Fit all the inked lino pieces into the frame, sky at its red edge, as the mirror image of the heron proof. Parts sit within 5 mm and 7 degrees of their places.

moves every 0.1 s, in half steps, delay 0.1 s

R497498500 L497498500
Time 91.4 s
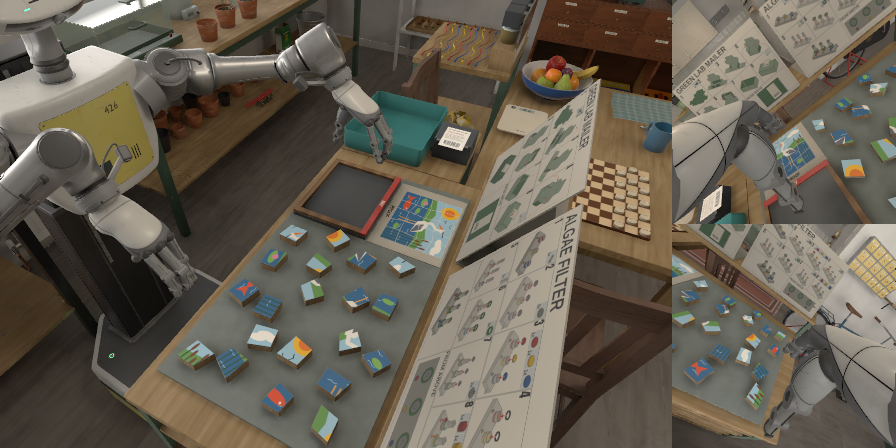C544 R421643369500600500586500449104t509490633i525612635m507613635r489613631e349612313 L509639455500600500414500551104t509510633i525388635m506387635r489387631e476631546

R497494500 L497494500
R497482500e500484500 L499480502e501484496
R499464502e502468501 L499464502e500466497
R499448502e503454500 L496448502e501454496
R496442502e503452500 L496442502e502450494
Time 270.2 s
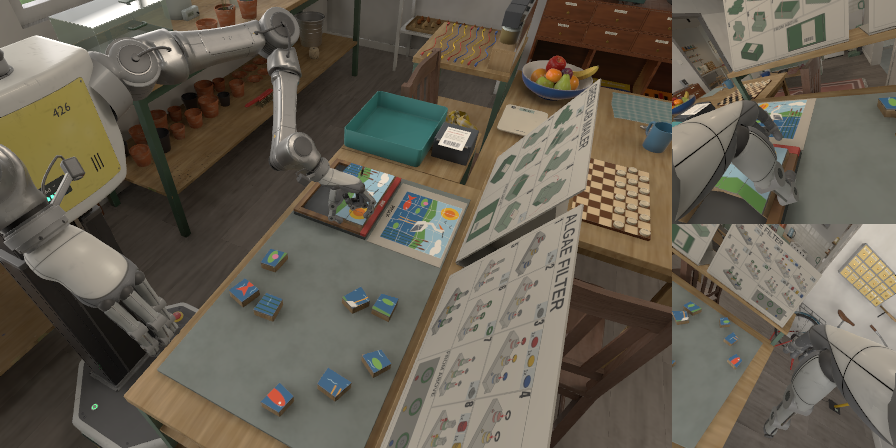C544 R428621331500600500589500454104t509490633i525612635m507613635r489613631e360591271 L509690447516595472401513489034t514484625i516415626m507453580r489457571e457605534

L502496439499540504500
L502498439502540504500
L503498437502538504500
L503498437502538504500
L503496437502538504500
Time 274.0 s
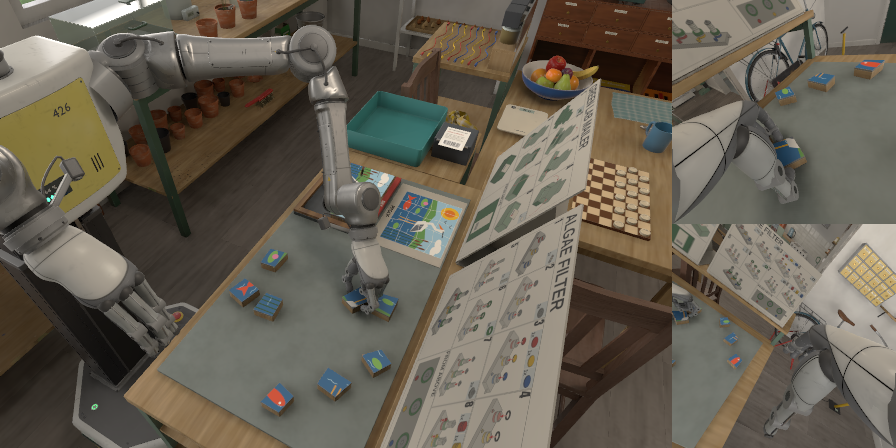C544 R428621331500600500589500454104t509490633i525612635m507613635r489613631e359591271 L509700392477596486448500585029t515481622i516418623m507453580r489457572e482597485

L497498500t501496500i501505500
Lt501493500i501509500
Lt501490500i501510500
Lt500499500i500502500
Lt500497499i501504498m500500499r500500498
Lt500492498i501508496m500500496r500500497
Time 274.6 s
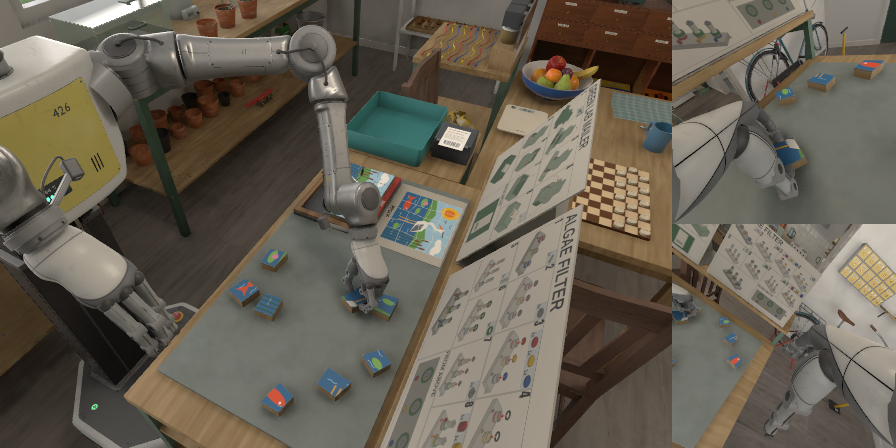C544 R428621331500600500589500454104t509490633i525612635m507613635r489613631e359591271 L509700392477596486448500585023t515478623i517423624m507453580r489457572e482597485

Lt501489497i502511495r500500497
Lt501489498i502510497m500500497r500500497
Lt501487498i502511497m500500497r500500497
Lt501488498m500500497r500500497
L499494502t500488498m500500497r500500497
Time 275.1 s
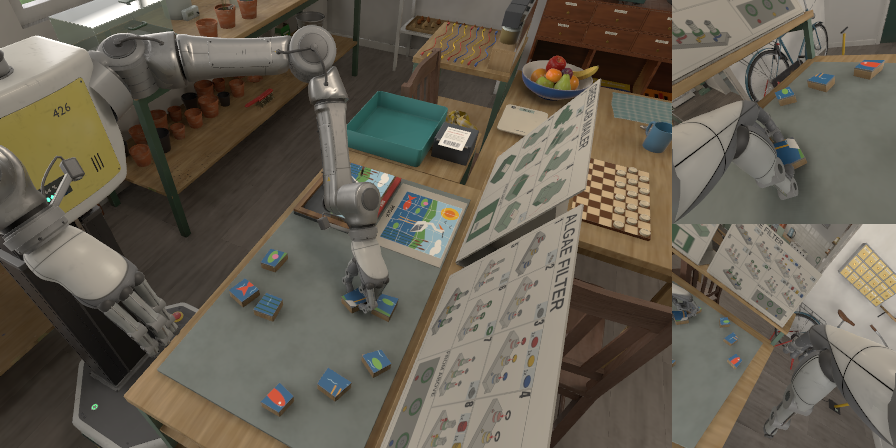C544 R428621331500600500589500454104t509490633i525612635m507613635r489613631e359591271 L509700392477596486448500585021t515476622i518424623m507453574r489457566e482598485

L499486502t500489497i501512496m500500497r500499497
L497470500t500489497m500500497r500499497
L496454502t501489497m500500497r500499497
L496448507500496500500t501489498m500500497r500499497
L497454513500490500500t501489498m500499497
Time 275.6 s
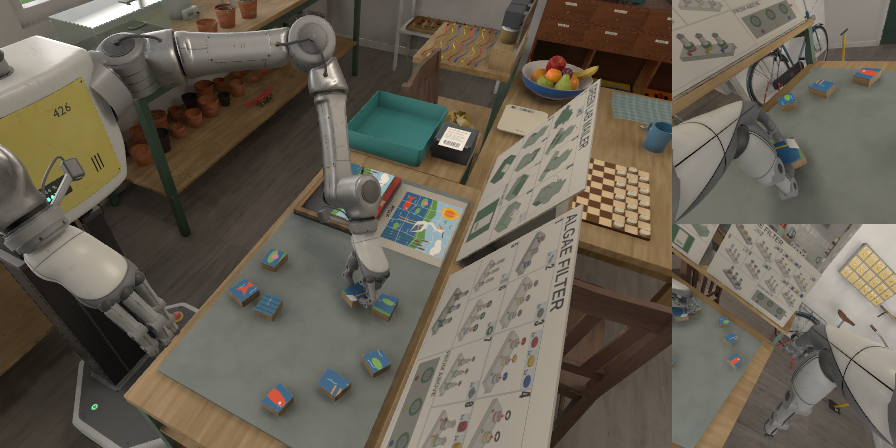C544 R428621331500600500589500454104t509490633i525612635m507613635r489613631e359591271 L509692392477596486447500585021t515476622i517424623m507453570r489455562e481590486

L495466527498482499500t501489498r500499499
L493478539497476497500t501489498m500499499r500498499
L492490553497470497500t501489498
L492496559497464497500t501489498
L491498560497462497500t501489498
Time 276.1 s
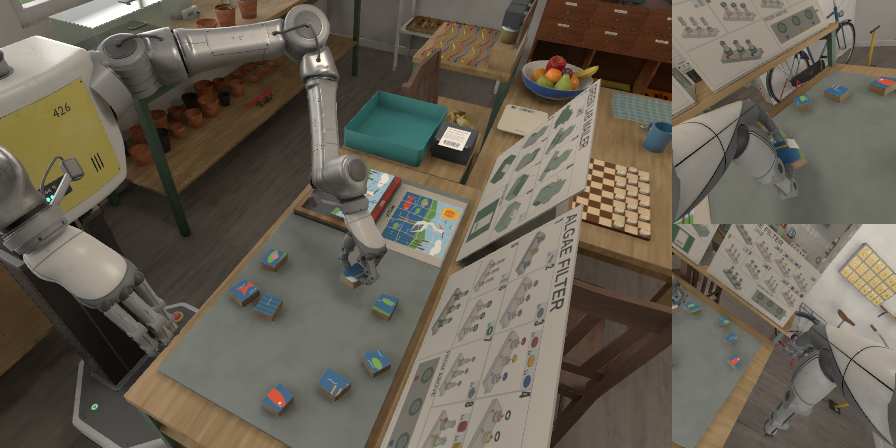C544 R428621331500600500589500454104t509490633i525612635m507613635r489613631e359591271 L508687401482596480431502573022t515476622i517424623m507452568r489453560e478592499

L489500559497462495500t501489498
L490500558497462495500t501488498
L490500558498462496500t501488498
L490498558498462496500t501488498e477514536
L490498558500462494500t501488497e480510530
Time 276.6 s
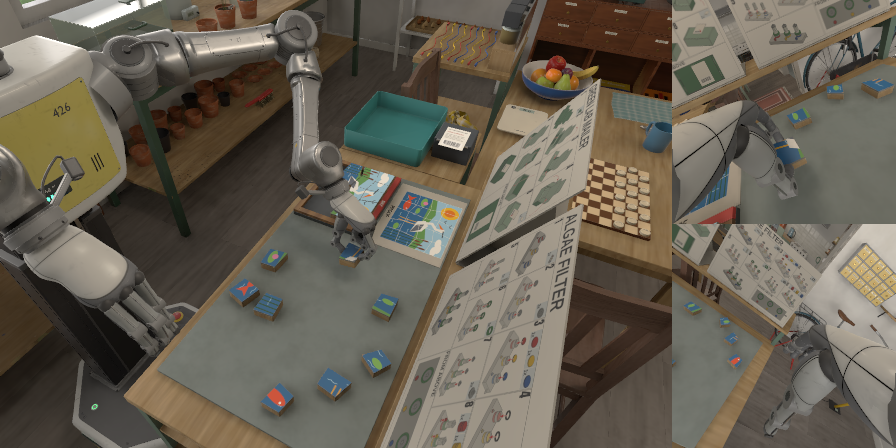C544 R428621331500600500589500454104t509490633i525612635m507613635r489613631e359591271 L507687418495596473409507541022t515476622i517424623m507452568r489453560e468602520

L490498558500462494500t501488497e480506530
L490500558500462494500t501489497
L490500558500462494500t500489498
L489498556501462496500t500489498
L489498556501462496500t500489498
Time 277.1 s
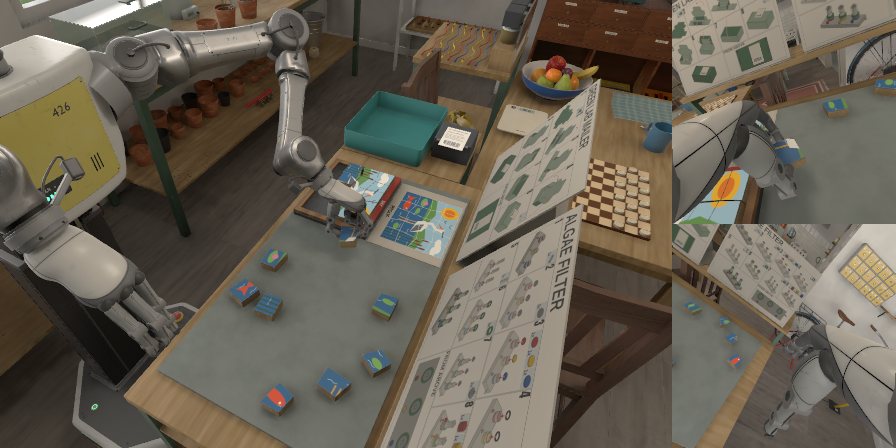C544 R428621331500600500589500454104t509490633i525612635m507613635r489613631e359591271 L505687433509596473401512508022t515476622i517424623m507452568r489453560e462604527

L490498555502462494500t500489498
L490500555502462494500t500489498
L490500555504462495500t500488498i502512497e499504502
L490500555503462497500t500488497
L492500553503462497500t500488497
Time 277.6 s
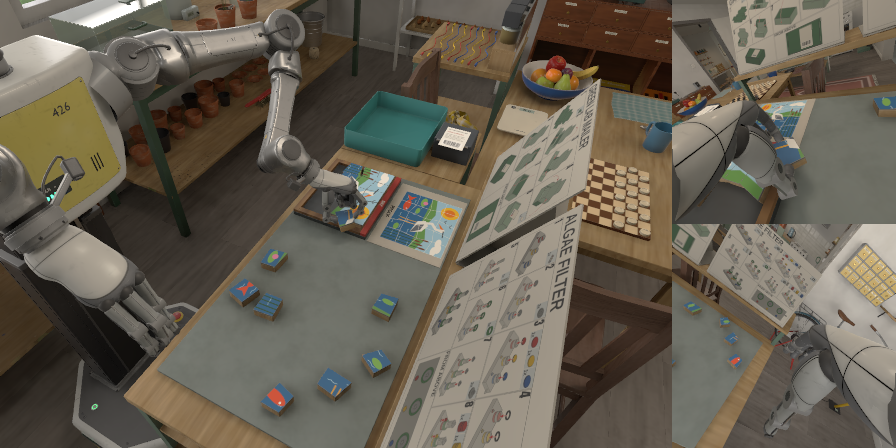C544 R428621331500600500589500454104t509490633i525612635m507613635r489613631e359591271 L504687446521596479404516478022t515476622i517424623m507452568r489453560e460605530

L490500555504462495500t501488497
L490500555504462495500t500489497
L493500554505462497500t500489498
L492500553505462497500t500489498
L492500553505462497500t500489498e506504492
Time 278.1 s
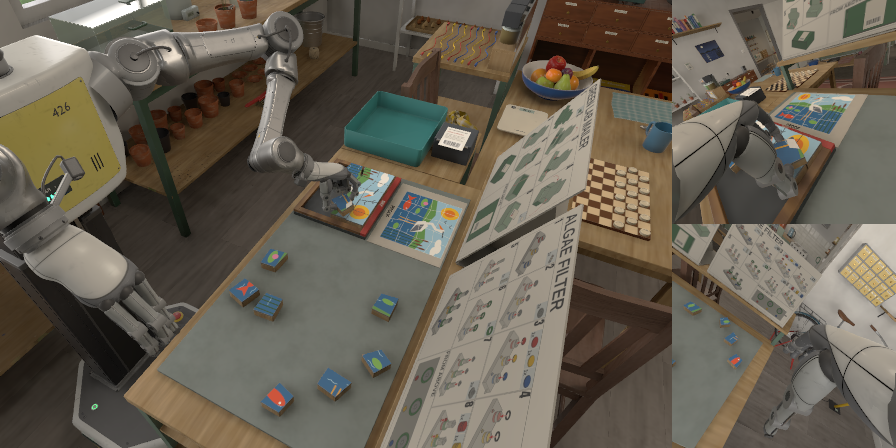C544 R428621331500600500589500454104t509490633i525612635m507613635r489613631e359591271 L502687463530595491419520444022t515476622i517424624m507452568r489453560e459607532

L492500553505460497500t500488497
L493498554505460497500t500488497
L493500554506462500500t500488497
L493500554506462500500t500489498
L493500552506462500500t500489498
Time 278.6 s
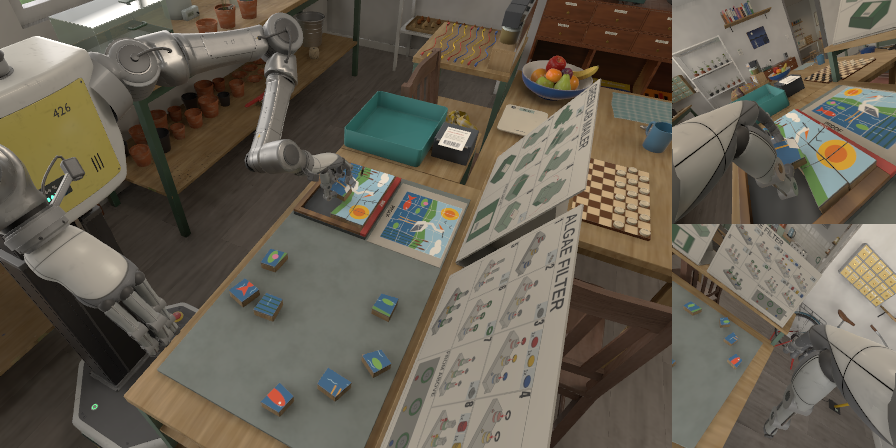C544 R428621331500600500589500454104t509490633i525612635m507613635r489613631e360591271 L501687478533594506443525421022t515476622i517424624m507452568r489453560e458608532

L494500544506468500500t500489498
L496500536506474500500t500488498
L496500523503482500500t501488498
L497498513500488500500t501488497
L499500507492494504500t501488497
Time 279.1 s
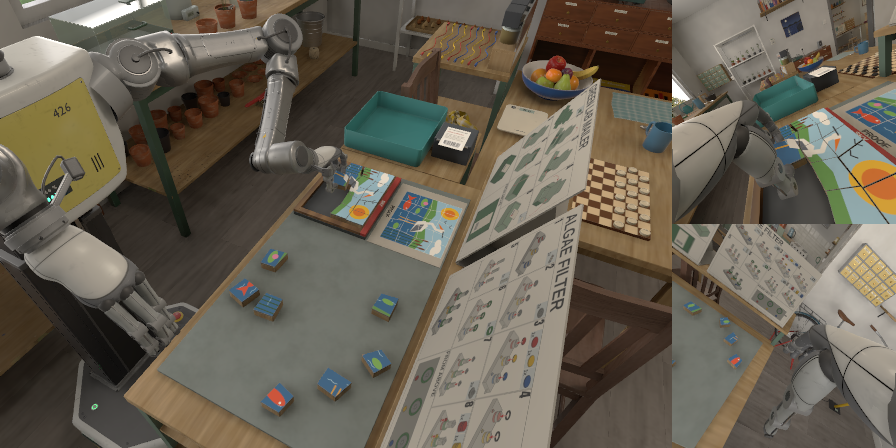C544 R428621331500600500589500454104t509490633i525612635m507613635r489613631e360591271 L500687486532594514460527412022t515476622i517424624m507452568r489453560e458609532

L499502504482498506500t501488497
L499504504476500506500t500489498e483468520
L499504504475500508500t500489498
L499504504475500508500t501489498
L497504503478502507500t501488498
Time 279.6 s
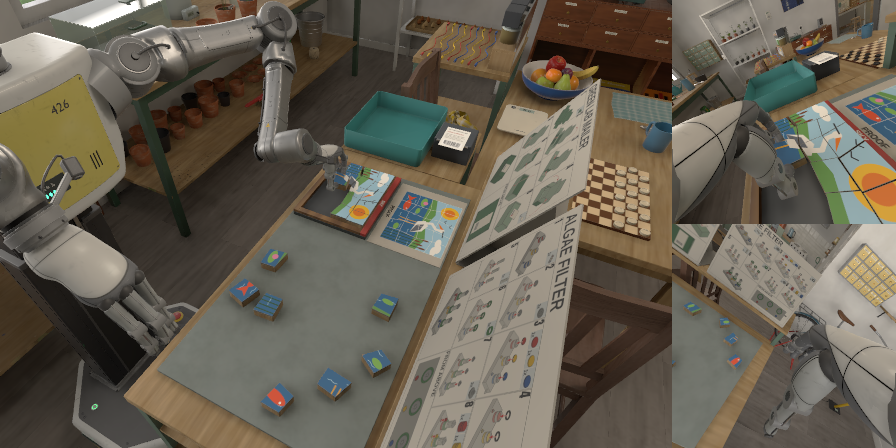C544 R428621331500600500589500454104t509490633i525612635m507613635r489613631e359590271 L500689487526597497461507408022t515476622i517424624m507452568r489453560e454601537

L499500502485502505500t501488498
L499498502493500502500t501488498
Lt501488497
Lt501488497
Lt501488497
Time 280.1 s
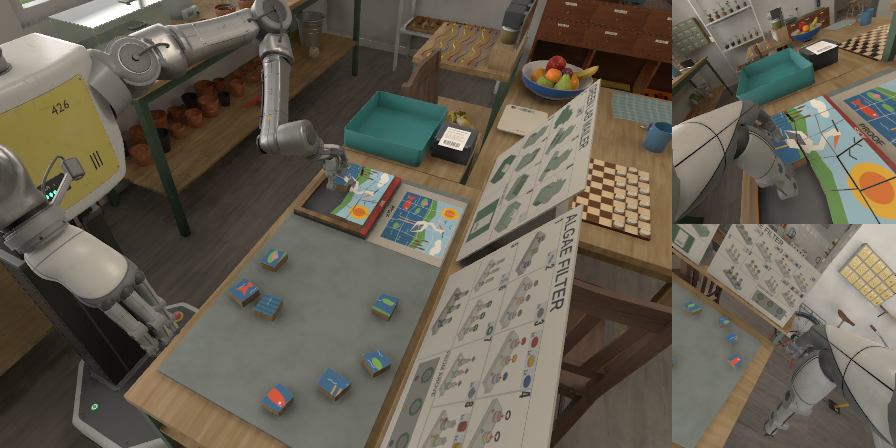C544 R428621331500600500589500454104t509490633i525612635m507613635r489613631e359590271 L501689487524597490461500408022t515476622i517424624m507452568r489453560e451599539

Lt501489498i502512496
Lt501489498
Lt500489498
L497498500t500489498
L496502502500498500500t500489498
L497506503t500488498
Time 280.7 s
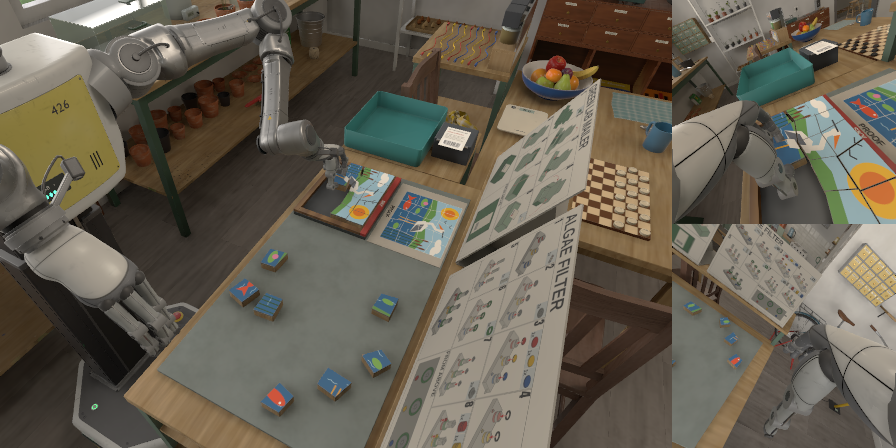C544 R428621331500600500589500454104t509490633i525612635m507613635r489613631e359590271 L500690487524597490461500408022t515476622i518424624m507452568r489453560e451599539

L499508502501498498500t500488498
L497510500t500488497
L497510500t500488497
L500508500501500498500t500488497
L504506501504500498500t500489498
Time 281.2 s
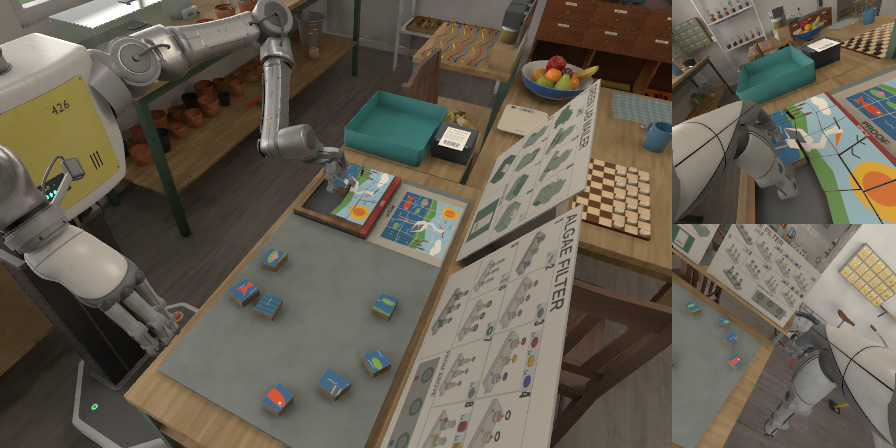C544 R428621331500600500589500454104t509490633i525612635m507613635r489613631e359590271 L501692487524597491462501407022t515476622i518424624m507452568r489453560e452601539

L506504502508500496500t500489498
L503506500515500495500t500489498
L498508493525500492500t501489498
L496508489532500490500t501489498
L495508488532500490500t501488498
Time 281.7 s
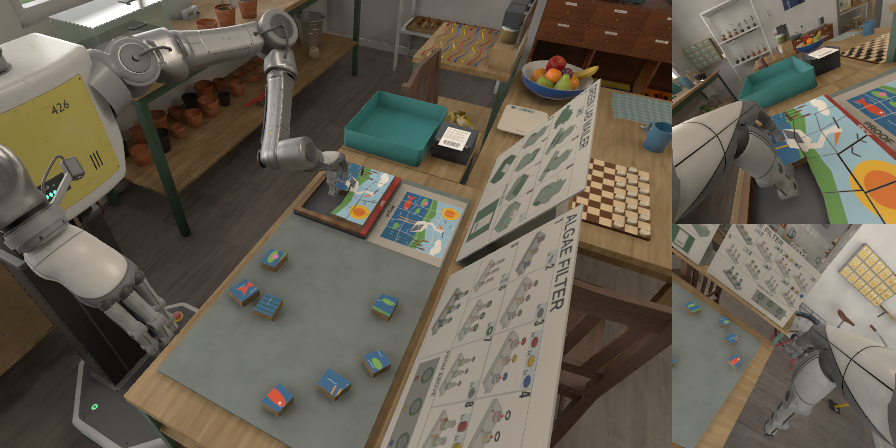C544 R428621331500600500589500454104t509490633i525612635m507613635r489613631e359590271 L502695487528596504462515409022t515476622i518424624m507452568r489453560e455607535

L495506490522500493500t501488497
Lt501488497
Lt501488497
Lt501489498
Lt501491498i501510497
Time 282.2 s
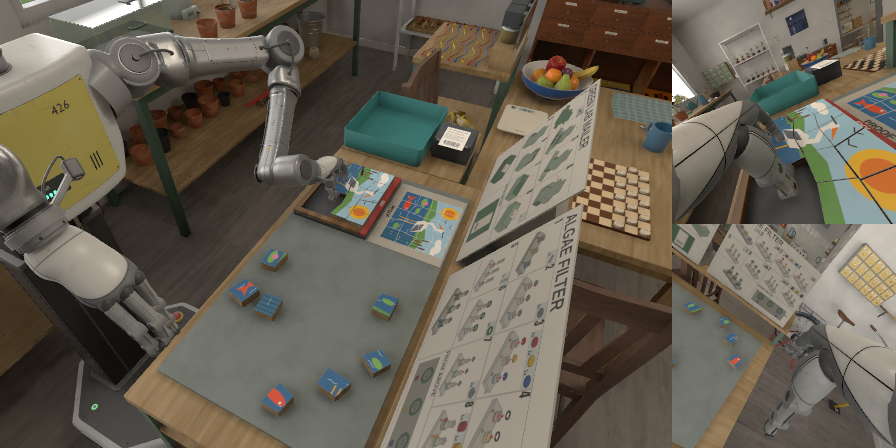C544 R428621331500600500589500454104t509490633i525612635m507613635r489613631e359590271 L502696487532593516463528411022t515476622i518424624m507452568r489453560e459615530

L499498502t500497499i500504499
Lt500501500i500499500
L499498504
L499496504i500499500
L497492503t500501500i500499500
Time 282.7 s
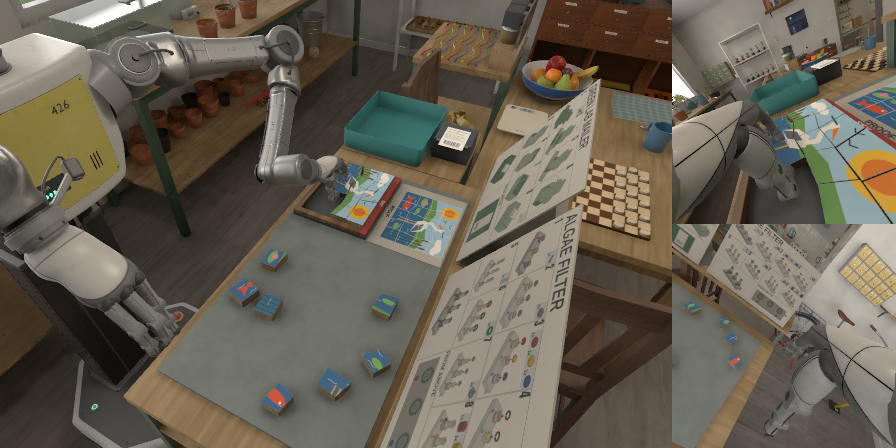C544 R428621331500600500589500454104t509490633i525612635m507613635r489613631e359590271 L502696487532593516463528411025t515478622i518422624m507452568r489453560e459614530

L497484500t500502500i500498500
L498466499t500503500i500497500e503476503
L498446499t500502500m500501504r500502504
L497436500t500500501i499498500m500501506r500501505
L497438500t500499500m500500506r500501506
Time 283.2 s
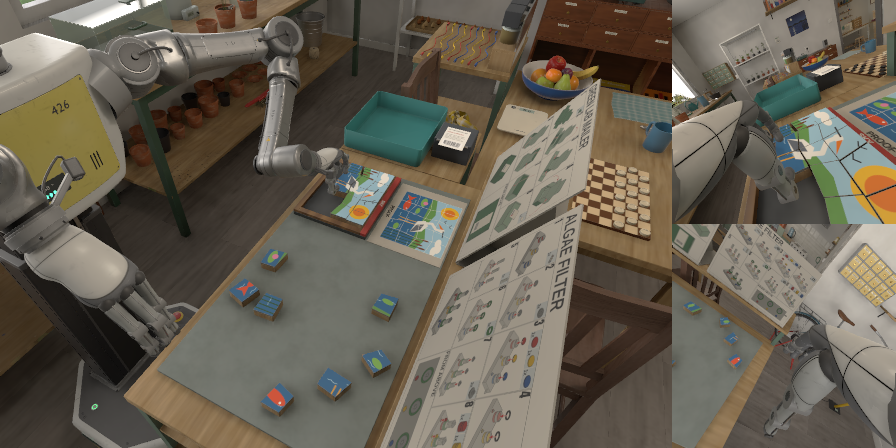C544 R428621331500600500589500454104t509490633i525612635m507613635r489613631e359590271 L502686487532593516463528411028t515481622i517419624m507453571r489454563e458608532

L498444499m500500507r500501506
L498450496m500500506r500501505
L497458497m500501505r500502504
L497466497r500501503
L497476497
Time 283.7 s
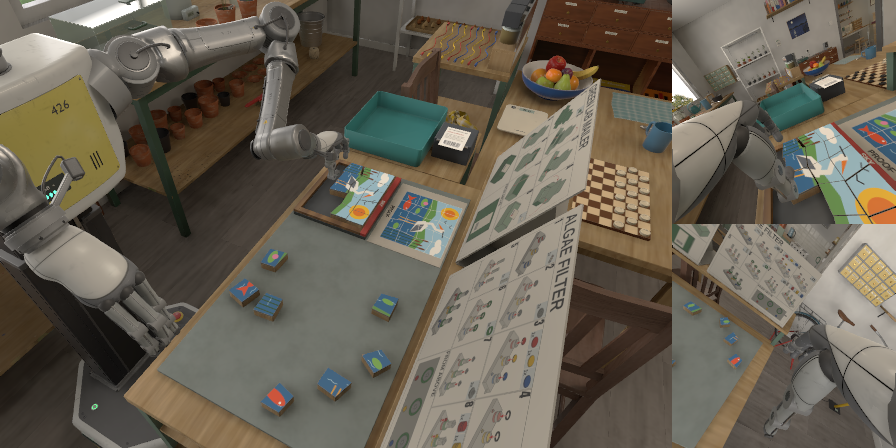C544 R428621331500600500589500454104t509490633i525612635m507613635r489613631e359590271 L502674487532593516463528411027t515479622i517419624m507453580r489456570e457601534

L498482499
hold
L497496500
hold
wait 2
L500502494499502502500
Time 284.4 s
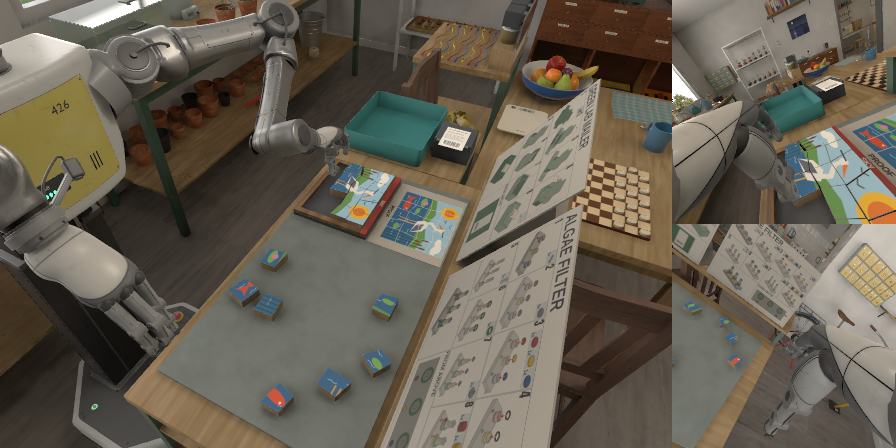C544 R428621331500600500589500454104t509490633i525612635m507613635r489613631e359590271 L502672487532593516463528411027t515479622i517419624m507453580r489456571e457600534

L508510481498508509500
L518520460496518517500
L527532434491530526500
L535538409488542532500
L542538386486554535500
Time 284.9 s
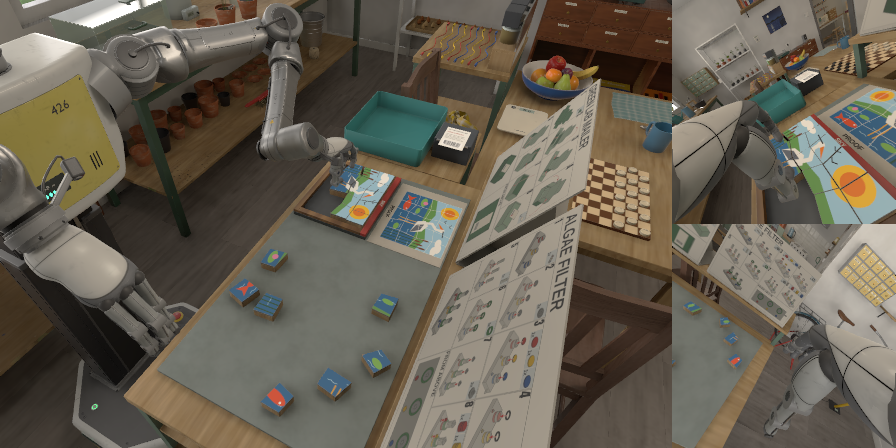C544 R428621331500600500589500454104t509490633i525612635m507613635r489613631e359590271 L507679473517598506442515420027t515479622i517419624m507453580r489456571e461603529

L546532366483566535500
L547522349480576530500
L545508336478584526500
L540494329474588518500
L536478328472588508500
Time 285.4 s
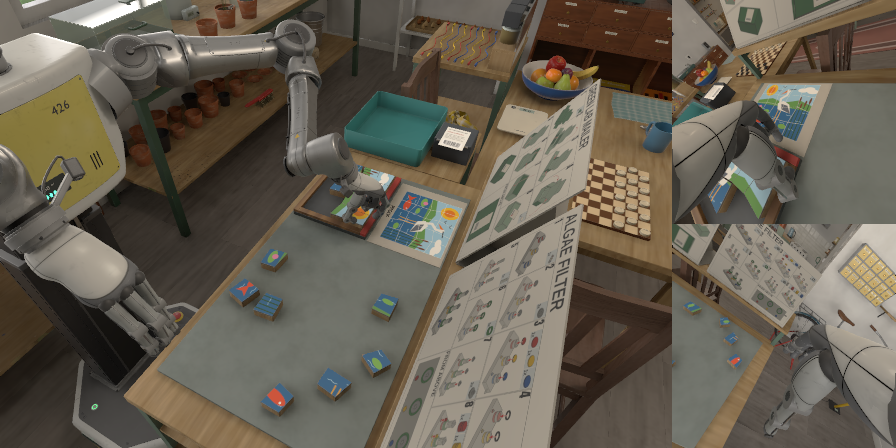C544 R428621331500600500589500454104t509490633i525612635m507613635r489613631e359590271 L518685434487599489405485474027t515479622i516419624m507453580r489456571e470608515

L531466337473584498500e526524441
L526456352474576491500
L522454372476566485500
L518456395479554482500
L514462422482540484500
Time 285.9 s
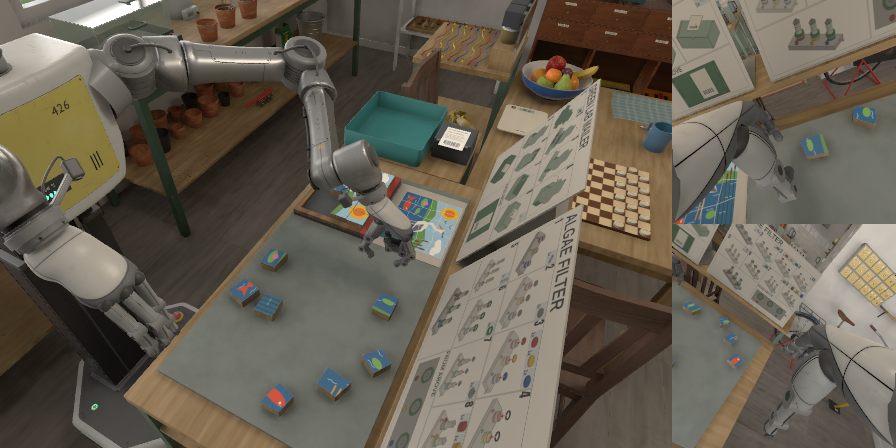C544 R428621331500600500589500454104t509490633i525612635m507613635r489613631e359590271 L525676397484597480408493539027t515479622i516419624m507453580r489456571e476611500

L507472451486524488500
L501484477492512494500
hold
hold
L499500502
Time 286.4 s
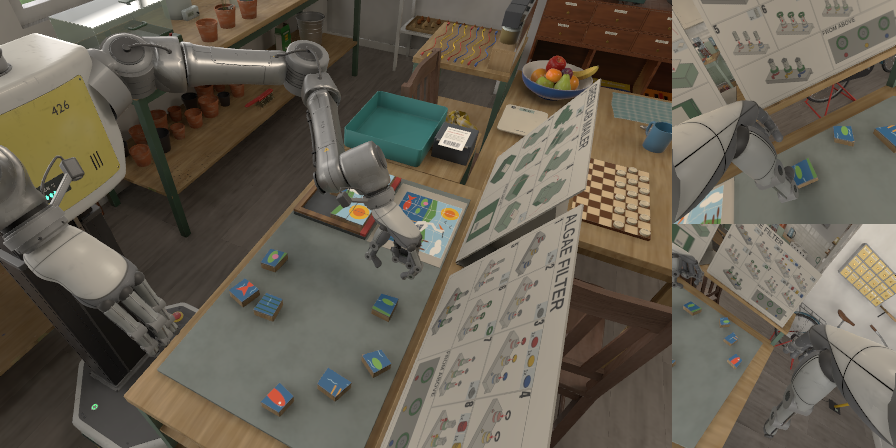C544 R428621331500600500589500454104t509490633i525612635m507613635r489613631e359590271 L526672391486596477413500550027t515479622i516419624m507453580r489456571e477612498

L499510502t500502500i500499499
L499524502
L499548502i500499500
L499568502498498499500
L499576502
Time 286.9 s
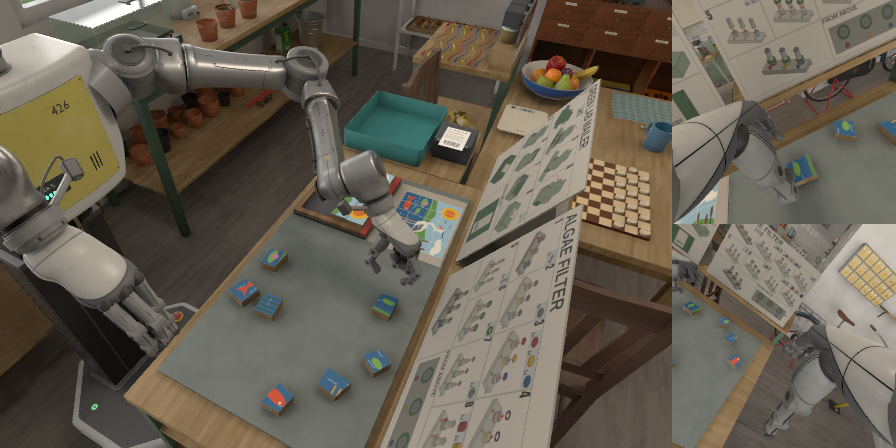C544 R428621331500600500589500454104t509490633i525612635m507613635r489613631e359590271 L526682391486596476413500549029t514481622i516418624m507453580r489456571e476618497

L499566502
L497546500
L497528500
L497512500
hold
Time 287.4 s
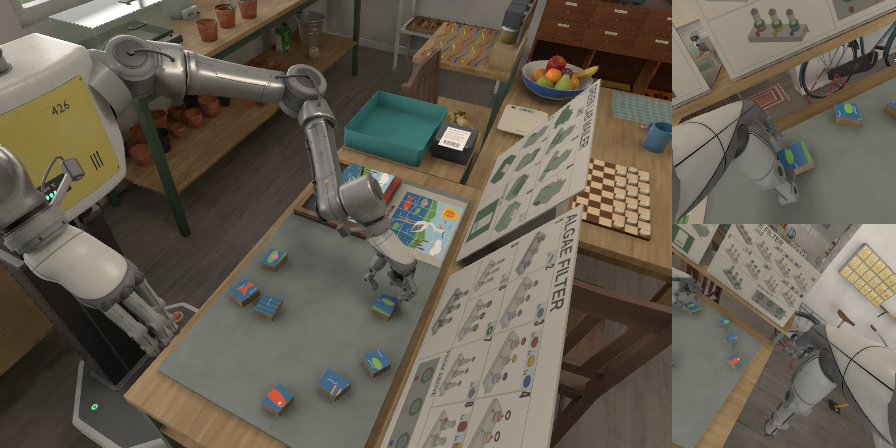C544 R428621331500600500589500454104t509490633i525612635m507613635r489613631e359590271 L526693391487596476413500549029t514481622i516418624m507453580r489456571e475626496

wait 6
L499496502
hold
hold
hold
L497506495499500502500
L495514488
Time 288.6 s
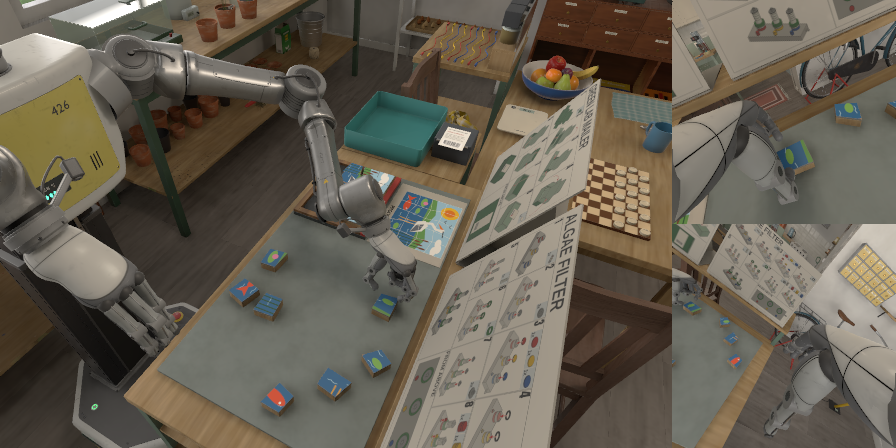C544 R428621331500600500589500454104t509490633i525612635m507613635r489613631e359590271 L526693391487596476413500549029t514481622i516418624m507453580r489456571e475626496

L493520484
L495520485
L496522492
L497520497
L497514500
